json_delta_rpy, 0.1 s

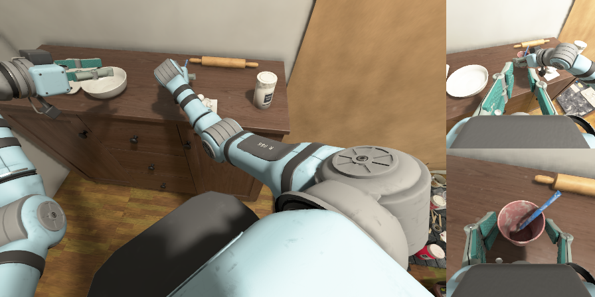R 683 -301 45, 68 -40 -61, -50 -86 0, 88. L 600 -66 216, 36 -84 -40, -91 -41 5, 28. Camera 77 -44 496, 45 -35 -82, -61 -79 0

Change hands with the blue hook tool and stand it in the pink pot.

{"right": {"position": {"x": -8.0, "y": 5.3, "z": 8.9}}}
